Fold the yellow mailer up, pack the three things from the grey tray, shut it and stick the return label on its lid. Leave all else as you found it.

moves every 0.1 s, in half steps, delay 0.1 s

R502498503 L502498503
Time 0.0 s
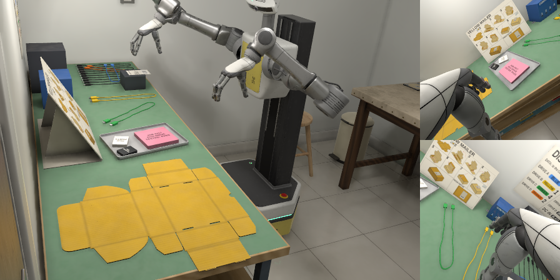C525 R434613704500600500409500458104t509490633i525612635m507613635r489613631e450582800 L527620600500600500591500542104t509510633i525388635m506387635r489387631e623620605

R502492503 L502492503
R501480502e501484497 L501478502e499478498
R501462502e499468496 L499460503e497462499
R502448503e499456496 L501448504e497450499
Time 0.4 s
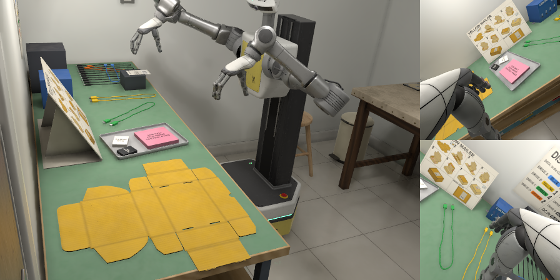C525 R434610704500600500409500458104t509490633i525612635m507613635r489613631e450581800 L527617600500600500591500542104t509510633i525388635m506387635r489387631e623619605

R501448504e501454497 L502448503e500448500
R499452503e501458497 L502452503e500452500
R501458502e501462497 L501456502e499458498
R501468502e498468497 L501466502e500466500
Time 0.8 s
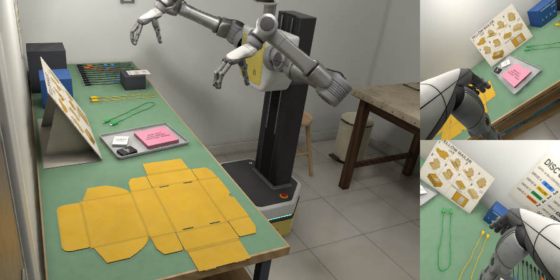C525 R434600704500600500409500458104t509490633i525612635m507613635r489613631e450571800 L527607601500600500591500542104t509510633i525388635m506387635r489387631e623609605

Re497480499 Le500480500
hold
hold
R502496503
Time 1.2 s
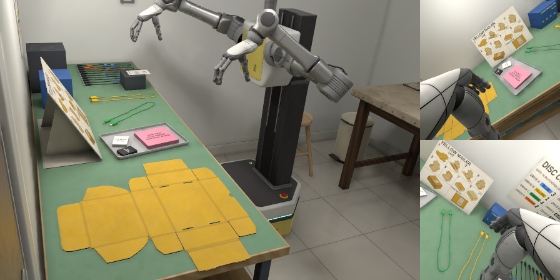C525 R434597704500600500409500458104t509490633i525612635m507613635r489613631e450566800 L527605600500600500591500542104t509510633i525388635m506387635r489387631e623605605

hold
hold
B500503500
R499498503 B500508500
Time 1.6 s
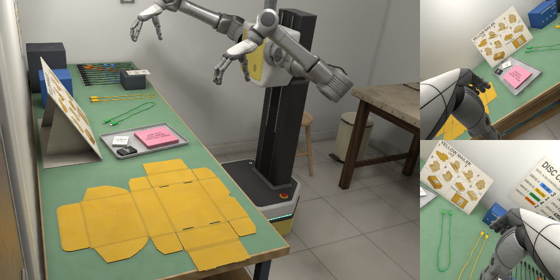C525 R434597704500600500409500458104t509490633i525612635m507613635r489613631e450566800 L527604600500600500591500542104t509510633i525388635m506387635r489387631e623605605

B500513500
B500519500
B500525499
B500530499
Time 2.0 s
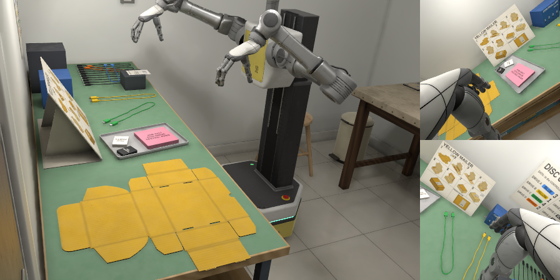C525 R436597699500600500409500458104t509490633i525612635m507613635r489613631e452566795 L530604595500600500591500542104t509510633i525388635m506387635r489387631e625605600

B500535500
B500540500
B500545499
B500550499
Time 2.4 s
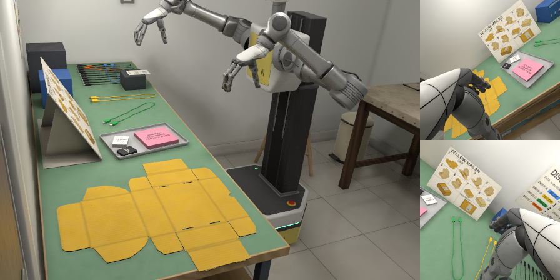C525 R443597685500600500409500458104t509490633i525612635m507613635r489613631e458566782 L536604581500600500591500542104t509510633i525388635m506387635r489387631e631605588

B500554499
B500558499
B500561499
B500564499
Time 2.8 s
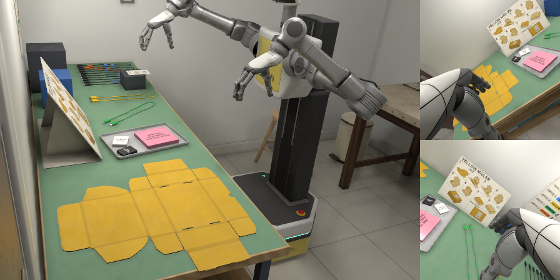C525 R452597665500600500409500459104t509490633i525612635m507613635r489613631e467566763 L545604560500600500591500542104t509510633i525388635m506387635r489387631e639605567

B500567499
B500570499
B500572499
B500574499
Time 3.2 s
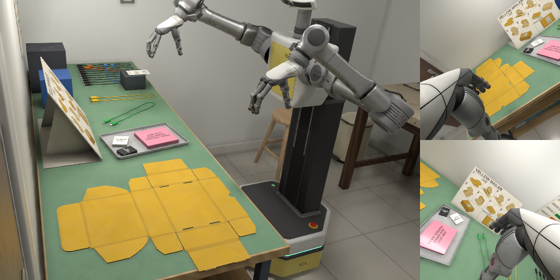C525 R464597639500600500409500459104t509490633i525612635m507613635r489613631e479566738 L556604535500600500591500541104t509510633i525388635m506387635r489387631e650605542

B500574499
B500574499
B500575499
B500575499
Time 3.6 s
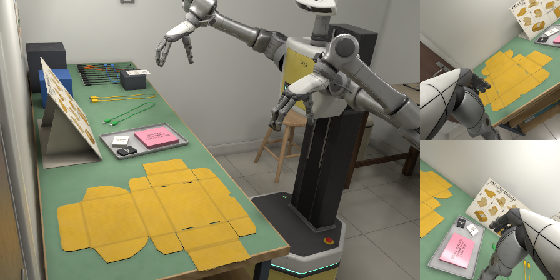C525 R476597612500600500409500459104t509490633i525612635m507613635r489613631e492566711 L569604507500600500591500541104t509510633i525388635m506387635r489387631e663605514

B500574499
B500573499
B500571499
B500569499
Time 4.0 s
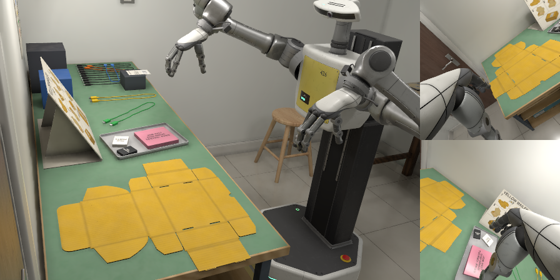C525 R489597584500600500409500460104t509490633i525612635m507613635r489613631e505566683 L581605479500600500591500541104t509510633i525388635m506387635r489387631e675605486

B499567499
B499565500
B500561499
B501557499
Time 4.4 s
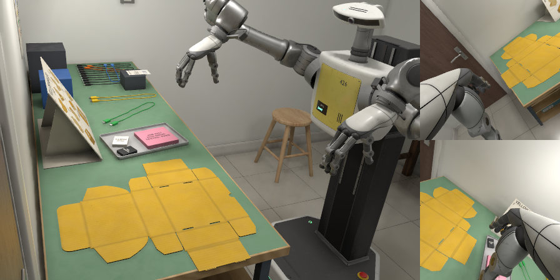C525 R500597559500600500408500460104t509490633i525612635m507613635r489613631e516566658 L592604454500600500591500541104t509510633i525388635m506387635r489387631e686604460

B500554499
B500549500
B500545499
B500540500
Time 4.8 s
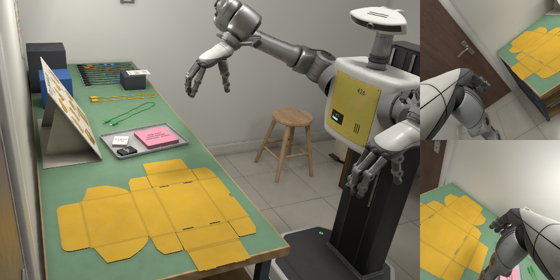C525 R509597539500600500408500460104t509490633i525612635m507613635r489613631e526566637 L600605434500600500591500540104t509510633i525388635m506387635r489387631e695604439

B500535499
L501496504 B500530500
B500524500
B500519500
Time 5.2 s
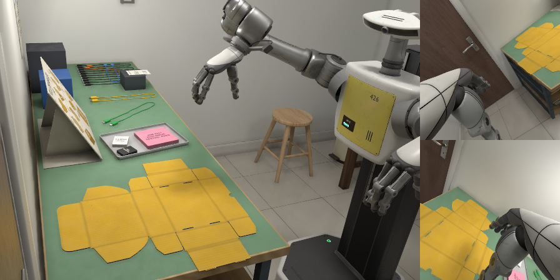C525 R515597527500600500408500460104t509490633i525612635m507613635r489613631e532566624 L606604421500600500592500540104t509510633i525388635m506387635r489387631e701604425

B500513499
B500507500
hold
hold
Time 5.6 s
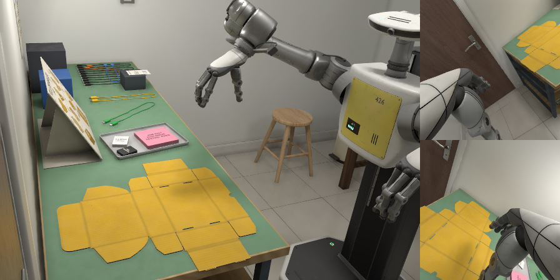C525 R516597522500600500408500460104t509490633i525612635m507613635r489613631e534566618 L608604417500600500592500540104t509510633i525388635m506387635r489387631e703604420

hold
hold
hold
hold
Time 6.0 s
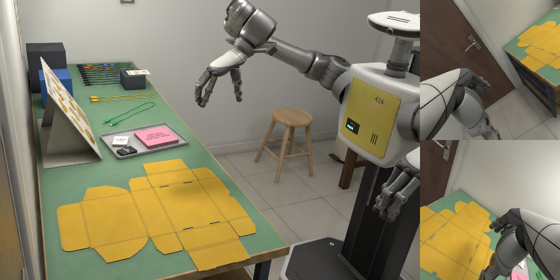C525 R516597523500600500408500460104t509490633i525612635m507613635r489613631e534566618 L608604417500600500592500540104t509510633i525388635m506387635r489387631e703604420

R504502499496500498500
R510508490490502492500
R518514480484504484500e495514496
R524520468477508477500e495516496
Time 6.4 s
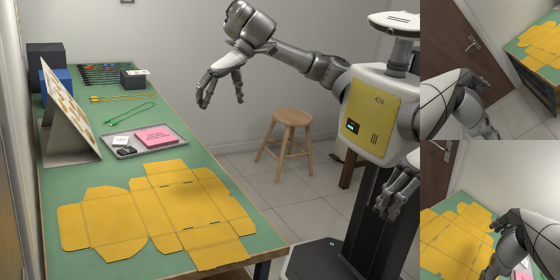C525 R518598521504600496408502461104t509490633i525612635m507613635r489613631e534568618 L608604417500600500592500540104t509510633i525388635m506387635r489387631e703604420

R533522460469510470500e492526496
R540522453464514462500e491534497
R547518445458518454500e489540498
R551514440453524443500e489544498
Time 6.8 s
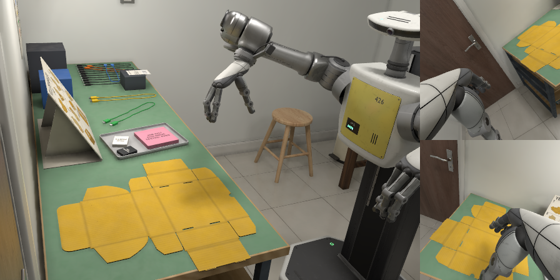C525 R526603510525593473407516467104t509490633i525612635m506613635r489613631e533572617 L608604417500600500592500540104t509510633i525388635m506387635r489387631e703604420

R556506437449528431500e488552501
R553494436449534419500e488558501
R548480440449540406500e490560502
R539466444451544395500e491562501
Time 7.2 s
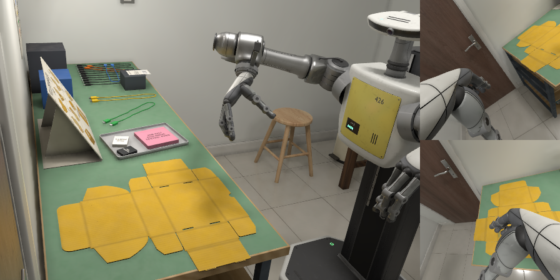C525 R538602495554556438418552475104t509490633i525612635m506613635r489613631e530581617 L608604417500600500592500540104t509510633i525388635m506387635r489387631e703604420

R529452451455548383500e492568503
R512442458459548370500e494568502
R490438468462548361500e496564505
R468440478468548352500e498558504
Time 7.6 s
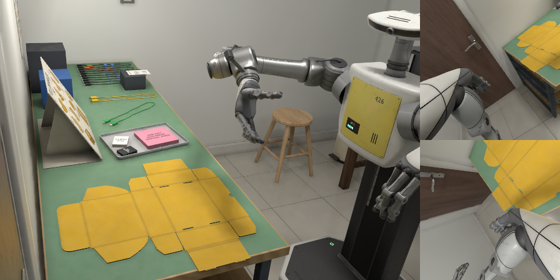C525 R542589483545486412475593473104t509490633i525612635m506613635r489613631e529593618 L608604417500600500592500540104t509510633i525388635m506387635r489387631e703604420

R450446491472544344500e499560503
R438444499475540337500e501552502
R435444508476532332500e500534500
R437444515478526328500e502520503
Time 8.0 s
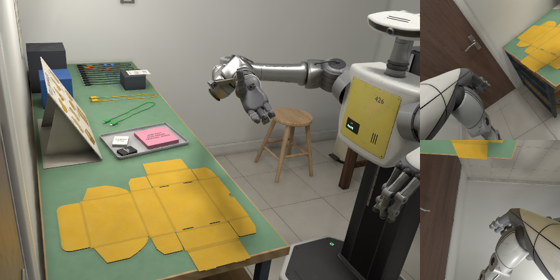C525 R529576480476456414561562451104t509490633i525612635m506613635r489613631e529602619 L608604417500600500592500540104t509510633i525388635m506387635r489387631e703604420

R432456521477524331500
R404474530475530337500
R358506545473544353500
R319538565478562377500e503540501
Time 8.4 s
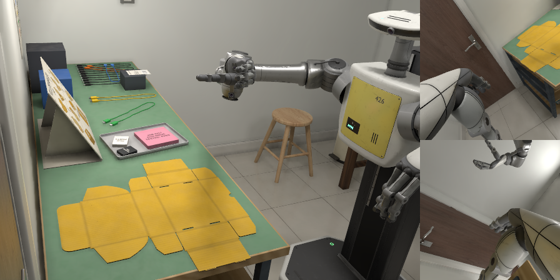C525 R509571485431504428567465434104t509490633i525612635m506613635r489613631e529604620 L608604417500600500592500540104t509510633i525388635m506387635r489387631e703604420

R310570588487570397500e503548498
R329600604497570407500e504546499
R357618614501568414500e504540499
R396630614506562421500e504536499
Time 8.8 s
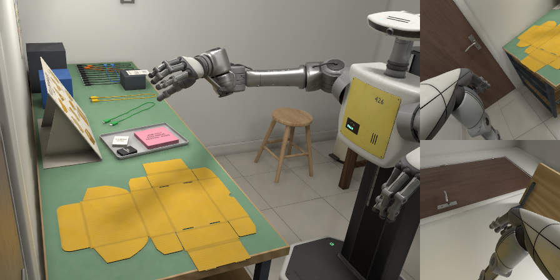C525 R472589504427556461491436424104t509490633i525612635m506613635r489613631e529611621 L607604417500600500592500540104t509510633i525388635m506387635r489387631e703604420

R427636612510556423500e506534501
R457630606512548426500e504528499
R483620595514540432500e506526501
R502606584514534439500e503520498
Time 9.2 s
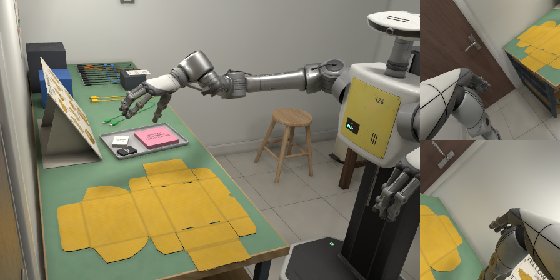C525 R459619526459590488435461434104t509490633i525612635m506613635r489613631e531618623 L608604417500600500592500540104t509510633i525388635m506387635r489387631e703605420

R514588573514528446500e503516498
R519572562511522453500e504518495
R521558551510516462500
R521544541510512469500
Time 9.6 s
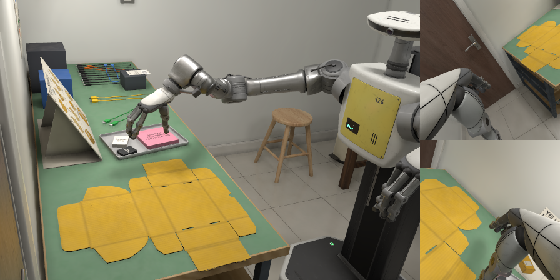C525 R463637541493600500416494446104t509490633i525612635m506613635r489613631e532623624 L608604417500600500592500540104t509510633i525388635m506387635r489387631e703605420

R518528529508508477500
R511516519505506487500
R505506511
hold
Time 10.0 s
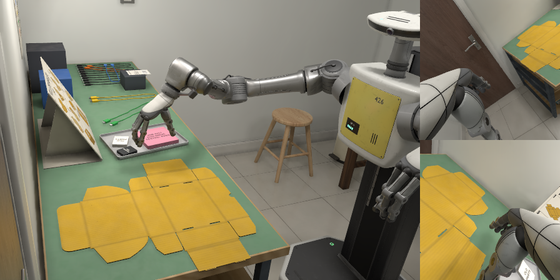C525 R467643546507600504413508451104t509490633i525612635m506613635r489613631e532624624 L608604417500600500592500540104t509510633i525388635m506387635r489387631e703605420

hold
R501500502499500498500
hold
R502498503500500500500 L489502508
L452516519500502500500
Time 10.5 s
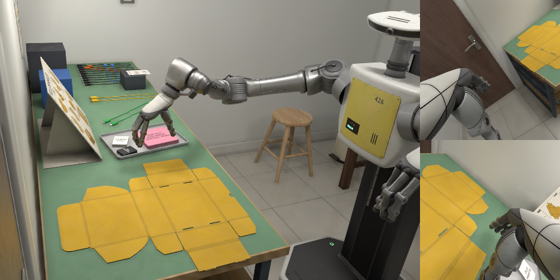C525 R467643546508600504413509451104t509490633i525612635m506613635r489613631e532624624 L608604417500600500592500540104t509510633i525388635m506387635r489387631e703605420

L417532528501502497500e464444491
L401540532e436458486
L401540532500502500500e409506481
L399540534501502502500e387546481
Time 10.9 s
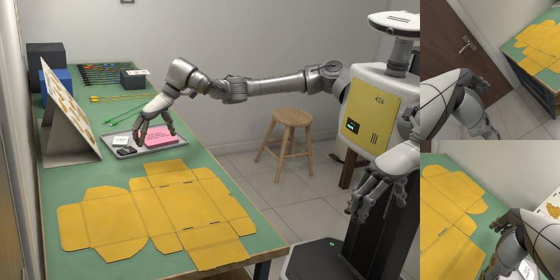C525 R467643546507600504413509451104t509490633i525612635m506613635r489613631e532624624 L593610421503600500592497539104t509510633i525388635m506387635r489387631e696596418

L399540536503502501500
R501498502 L397538537500502500500
L397538537500504500500
L397540537
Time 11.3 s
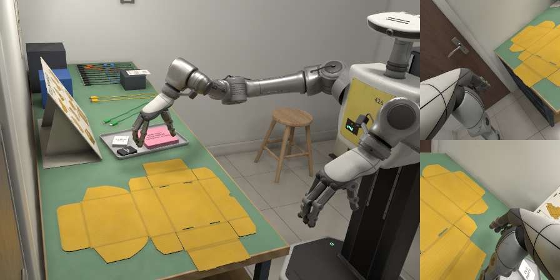C525 R467643546507600504413509451104t509490633i525612635m506613635r489613631e532624624 L572619428504600502592496538104t509510633i525388635m506387635r489387631e672605415

L399540536500502500500
L397540535499502498500
L399540536
L399540536500502500500
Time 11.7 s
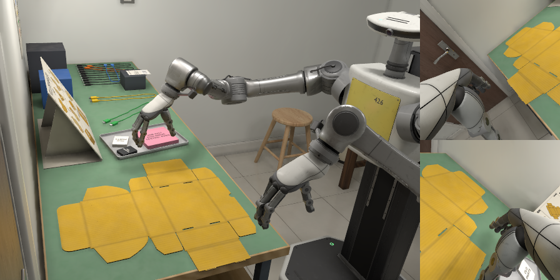C525 R467643546507600504413509451104t509490633i525612635m506613635r489613631e532624624 L551627434506600502593494536104t509510633i525388635m506387635r489387631e649613419

L400540535500502500500
L399540534500502500500
L397540535500504500500
L399540536
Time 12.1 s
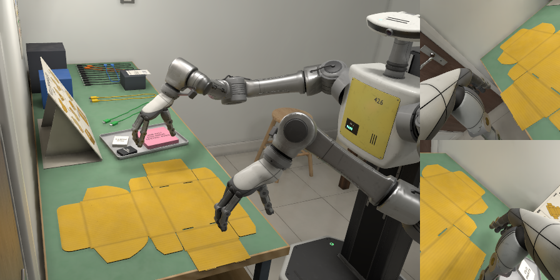C525 R467643546507600504413509451104t509490633i525612635m506613635r489613631e532624624 L530636441508600503593491535104t509510633i525388635m506387635r489387631e630617427

L412534532498502501500
L450520520
L483506507
hold
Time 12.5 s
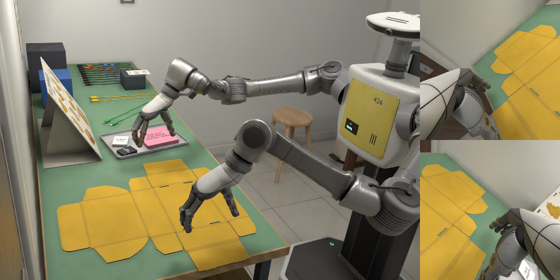C525 R466643546508600504413509451104t509490633i525612635m506613635r489613631e532624624 L512643447509600503594490533104t509510633i525388635m506387635r489387631e615619436

hold
hold
hold
L504496502
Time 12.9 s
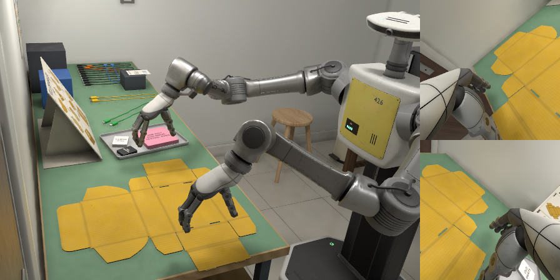C525 R467643546508600504413509451104t509490633i525612635m506613635r489613631e532624624 L512643447508600503594491533104t509510633i525388635m506387635r489387631e615619436

L504496502
hold
hold
R506544498 L502542496
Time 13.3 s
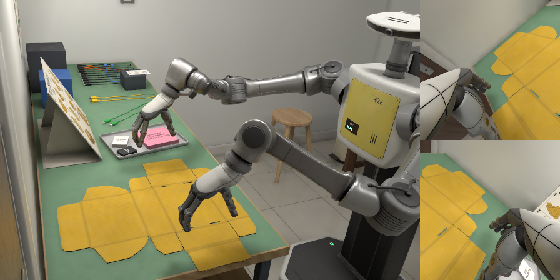C525 R467643546508600504413509451104t509490633i525612635m506613635r489613631e532624624 L512643447508600503594491533104t509510633i525388635m506387635r489387631e615619436

R509588496499500498500 L503588493
R507614495 L503616493
R503606498 L503608498e514552510
R508578502 L507576503
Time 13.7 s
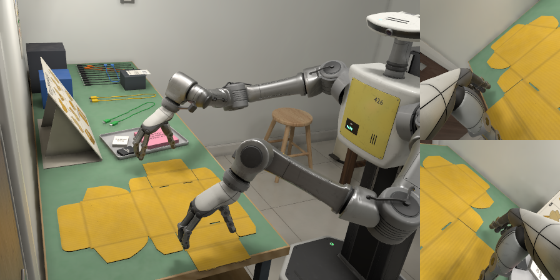C525 R468658545508600504413509451104t509490633i525612635m506613635r489613631e534632625 L512657446508600503594491533104t509510633i525388635m506387635r489387631e617627437

R513540505 L511540505
R521514510 L518514509
R527506515 L530504511
R540504519 L543502519
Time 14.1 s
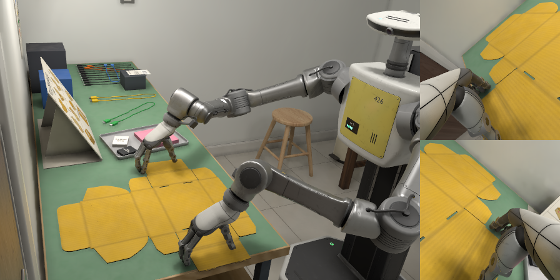C525 R470668546508600504413508451104t509490633i525612635m506616635r489613631e537638627 L514668446508600502594492533104t509510633i525388635m506385635r489387631e621633437

R549502522m500496501 L553502524m500503501
R553502524501498497500m500495501 L561502528m500504501
R554502526m500494501 L563502527502498496500
R553502524502498496500m500495501 L562502525m500504501
